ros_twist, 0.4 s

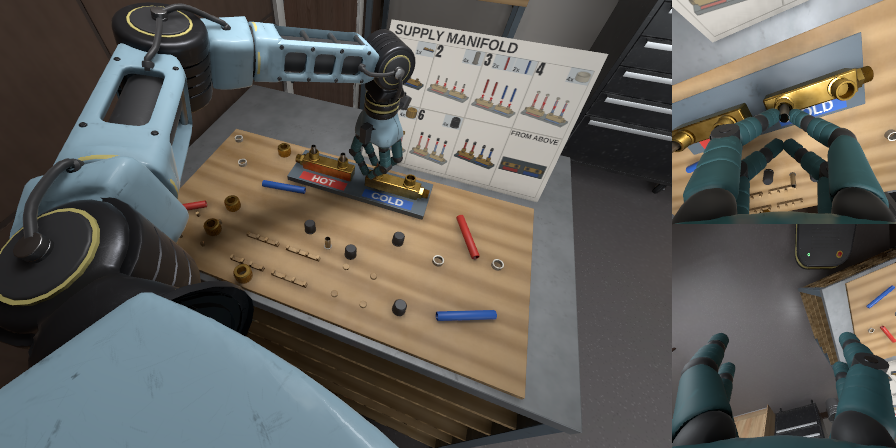R 447 -320 360, 0 0 -100, 0 100 0, 112, tips 19 -66 131, 19 66 131, -19 66 131, -19 -66 131. L 523 340 94, 0 0 -100, 4 -100 0, 7, tips 19 12 130, 19 -11 131, -19 -7 129, -19 7 129. Base. Head 44 53. Camera 108 52 561, 43 42 -80, 69 -72 0

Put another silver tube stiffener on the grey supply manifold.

right_twist: {linear: {x: 0.000, y: 0.000, z: 0.000}, angular: {x: 0.00, y: 0.00, z: 0.00}}
right_gripper: {position: 0.112}
right_thumb: {thumb_x: 0.000, thumb_y: 0.000, thumb_z: 0.000}
right_index: {index_x: 0.000, index_y: 0.000, index_z: 0.000}
right_middle: {middle_x: 0.000, middle_y: 0.000, middle_z: 0.000}
right_ring: {ring_x: 0.000, ring_y: 0.000, ring_z: 0.000}
left_twist: {linear: {x: -0.001, y: 0.001, z: -0.003}, angular: {x: 0.00, y: 0.00, z: 0.00}}
left_gripper: {position: 0.000}
left_thumb: {thumb_x: 0.000, thumb_y: 0.000, thumb_z: 0.000}
left_index: {index_x: 0.000, index_y: 0.000, index_z: 0.000}
left_middle: {middle_x: 0.000, middle_y: 0.000, middle_z: 0.000}
left_ring: {ring_x: 0.000, ring_y: 0.000, ring_z: 0.000}
cmd_vel: {linear: {x: 0.000, y: 0.000}, angular: {z: 0.000}}
head: {pan: 0.00, tilt: 0.00}
